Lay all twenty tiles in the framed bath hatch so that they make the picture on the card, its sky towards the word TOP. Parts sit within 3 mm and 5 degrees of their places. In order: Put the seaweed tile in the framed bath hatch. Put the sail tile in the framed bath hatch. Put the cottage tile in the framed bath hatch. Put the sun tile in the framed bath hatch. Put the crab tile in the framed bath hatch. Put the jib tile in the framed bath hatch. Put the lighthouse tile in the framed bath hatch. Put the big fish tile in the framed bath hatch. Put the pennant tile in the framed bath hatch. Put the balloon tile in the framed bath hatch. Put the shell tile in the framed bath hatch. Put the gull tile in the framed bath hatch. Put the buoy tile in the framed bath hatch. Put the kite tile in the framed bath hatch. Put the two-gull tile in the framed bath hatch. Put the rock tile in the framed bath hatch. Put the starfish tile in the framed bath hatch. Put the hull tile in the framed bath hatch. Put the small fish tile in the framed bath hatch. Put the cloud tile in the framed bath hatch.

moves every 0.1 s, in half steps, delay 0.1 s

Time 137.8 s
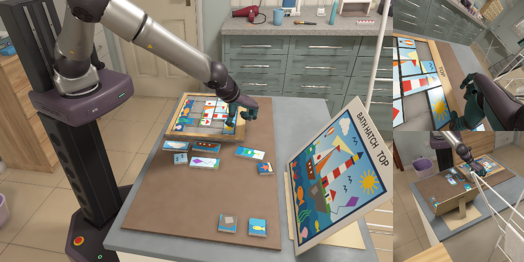C536 R530632436499600499581501559038t515511613i515583614m507544574r490540566l479539560e438531403

R514526348502410497500
R509528380501428498500
R504526416501446498500
R500520454502468501500
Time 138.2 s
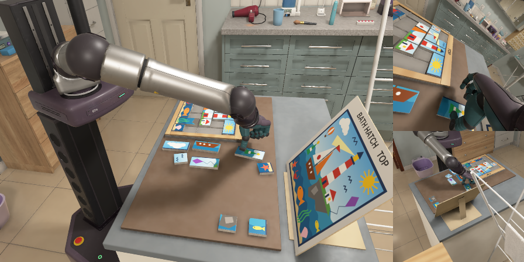C536 R532636415501600500549500587038t515511613i515583614m507544574r490540566l479539560e439553392

hold
hold
hold
hold
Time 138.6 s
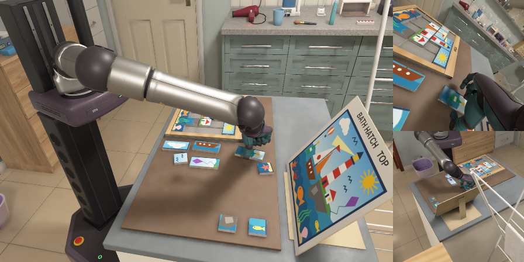C536 R532638413500600500543500590038t515511613i515583614m507544574r490540566l479539560e440557392

hold
hold
hold
R502496501
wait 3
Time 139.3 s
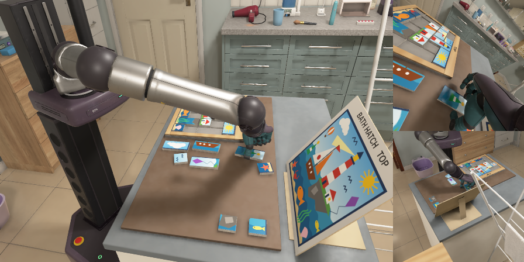C536 R532637413500600500543500590038t515511613i515583614m507544574r490540566l479539560e441557393

R497502501t500501499i500499499
R497520501498498499500t501505493i501495493
R496536502498496499500
R498536503t501504495i501496496
Rt501504499i501496500
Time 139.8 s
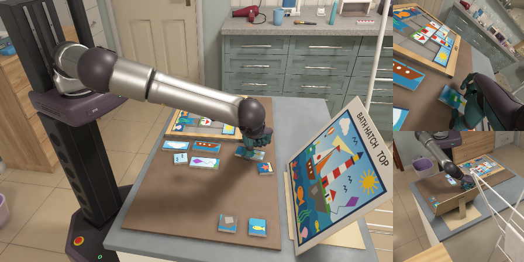C536 R532641413500600500542500591030t516516607i516578608m507544574r490540566l479539560e442559393

Rt501505499i501495500
Rt501505500i501495500
Rt500499500i500495500
Rt499500500i500498499
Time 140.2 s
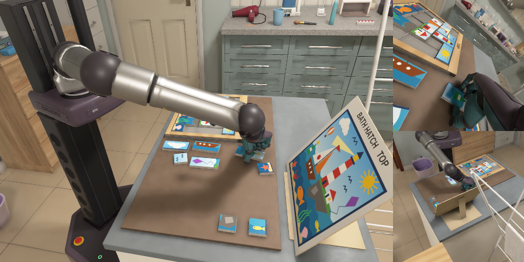C536 R532643413500600500541500591024t516519607i517572608m507544574r490540566l479539560e442560393

R498498499t500504499i500495498m500500498r500500498l500500498
R498494499t501509498i501493497m500500497r500500497l501500497
R498482499t501509498i501492497m500500497r500500497
R496468502t501510497i502490497m500500497r500500497l501501497
R489458519500498500500m500500497r500500497
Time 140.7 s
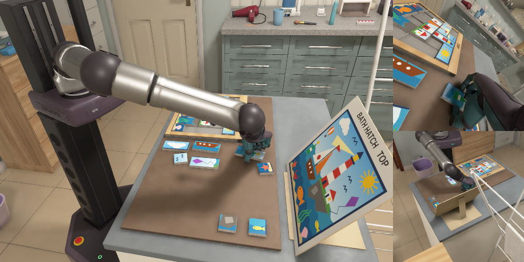C536 R533642413500600500541500591023t516520606i517572607m507544571r490540563l479539557e442558393

R484454542m500500497r500500497l500500498
R470456579500494500500i501490497m500500497r500500497l500500498
R460460613500492500500
R448466644500488500500m500500497r500501498l500501498
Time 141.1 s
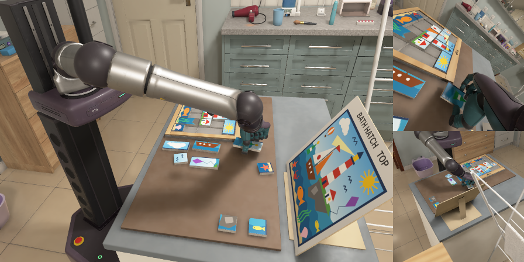C536 R530635420500600499540500592022t517521606i517572608m507544567r490540559l479540554e439551393

R442472661502488501500
R438480670502486501500m500500497r500501498l500501498
R435486674502486501500
R434492675500486500500
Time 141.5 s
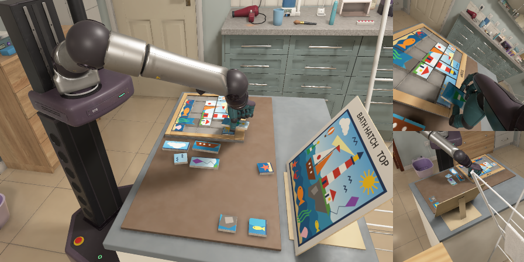C536 R522631446500600500533500594022t517521606i517572608m507544564r490541557l478541552e439541398

R434496675501488498500m500501499r499501499
R434498675501486498500
R434502673501486498500
R438510663500488500500
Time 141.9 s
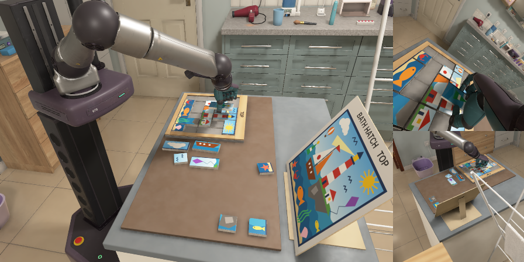C536 R512631473500600500526500597023t517521606i517572608m507545563r490542556l478541551e444534406

R443518648502488501500
R455522617
R466522586503494499500
R479516549501496498500
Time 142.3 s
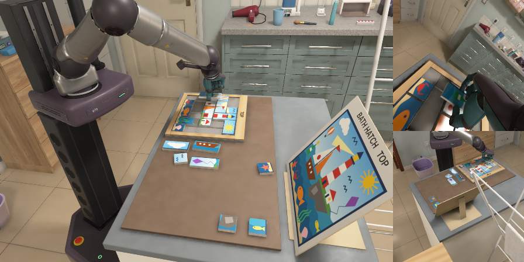C536 R504634496500600500520500598023t517521606i517572608m507545563r490542556l478541551e452532416

hold
R494502508
hold
hold
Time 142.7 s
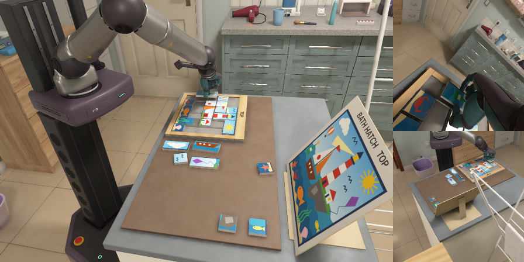C536 R502635500500600500519500598023t517521606i517572608m507545563r490542556l478541551e453532418

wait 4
R496498499
hold
hold
hold
R498506496
R496512495
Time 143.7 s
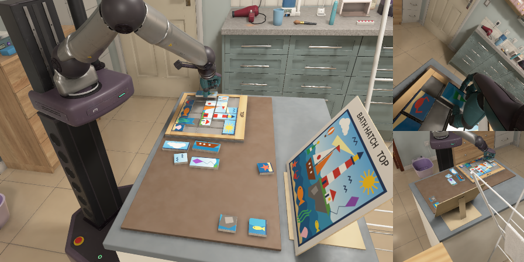C536 R502636500500600500519500598023t517521606i517572608m507545563r490542556l478541551e453532418

R496516495
R498514496
R497510498
hold
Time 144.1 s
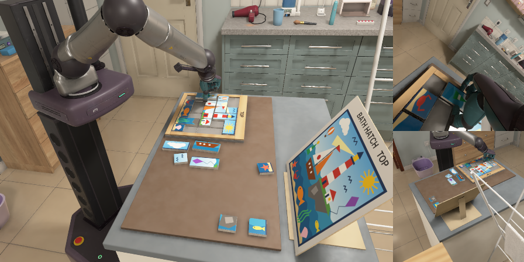C536 R502638500500600500519500598023t517521606i517572608m507545563r490542556l478541551e454534417

hold
hold
Rt499507498i501492497r500501500
R498496499t500502499i501497499
Rt500499500i500501500r500499500
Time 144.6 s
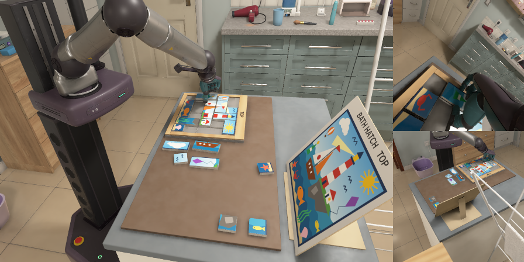C536 R502638500500600500519500598023t516521606i517572608m507545563r490542556l478541551e454534417

R498492499t499497500i499503500r500499500
R497484501t498495501i499505500
R497474498t497489508i499508506m500499505r500500503l500500503
R496464481t500492507i499507507m500498507r500499503l500499503
